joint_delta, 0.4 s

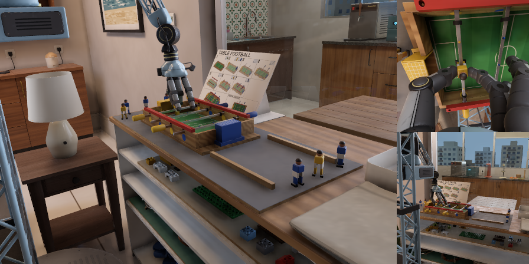R joints -44 62 -31 115 67 23 56, 605 137 88, -1 -11 -99, -6 -99 11, 15, tips 0 -21 175, 30 95 176, 0 17 177, -30 102 174. Torso joints 732. Base. Camera 53 -1098 420, 44 84 -32, 88 -48 -6

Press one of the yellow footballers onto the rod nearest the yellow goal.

R507507509495507493494485t500518493i500500500m500472487r500507495 B500500500
